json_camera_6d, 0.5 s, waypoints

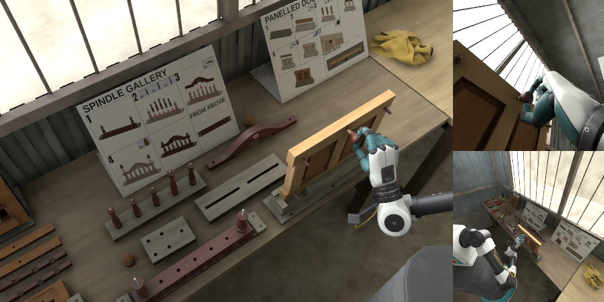R 320 -42 990, -35 -76 55, -1 -58 -81, 11, tips 17 28 107, 18 63 108, 7 45 63, -10 43 56, -22 42 51. Base. Camera 1051, 0 -58 -82
{"arm": {"position": [0.320, -0.042, 0.990], "rotation": [-0.938, 0.285, -0.197, -0.007, -0.584, -0.812], "gripper": 0.011, "thumb": [0.017, 0.028, 0.107], "index": [0.018, 0.063, 0.108], "middle": [0.007, 0.045, 0.063], "ring": [-0.010, 0.043, 0.056], "little": [-0.022, 0.042, 0.051]}, "base": [0.000, 0.000, 0.000]}

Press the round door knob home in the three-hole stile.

{"arm": {"position": [0.318, -0.048, 0.992], "rotation": [-0.938, 0.286, -0.196, -0.006, -0.577, -0.817], "gripper": 0.000, "thumb": [0.017, 0.039, 0.101], "index": [0.022, 0.046, 0.098], "middle": [0.007, 0.045, 0.063], "ring": [-0.010, 0.042, 0.056], "little": [-0.022, 0.042, 0.051]}, "base": [0.000, 0.000, 0.000]}
